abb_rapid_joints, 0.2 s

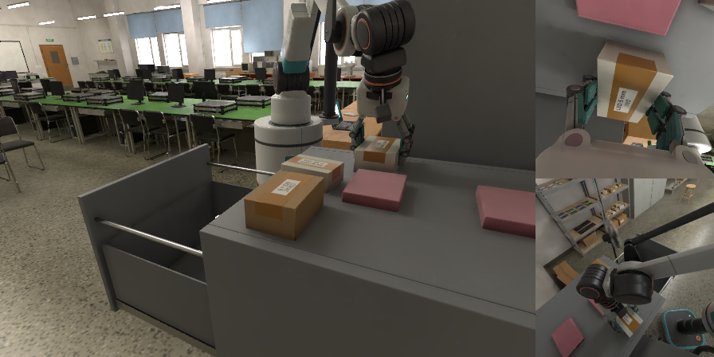R joints 8 41 119 14 106 41, 676 -37 363, -24 27 -93, -74 -68 0, 79. Torso joints 455. Camera 1213 -449 569, -89 26 -38, 29 96 -3
MoveAbsJ [8.4,40.8,118.7,13.8,106.0,40.9], vmax, fine, tool0;
g_MoveTo 78.9;
Set_torso [455.3];

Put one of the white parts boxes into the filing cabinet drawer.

MoveAbsJ [8.5,39.4,116.7,13.8,106.1,40.9], vmax, fine, tool0;
g_MoveTo 76.0;
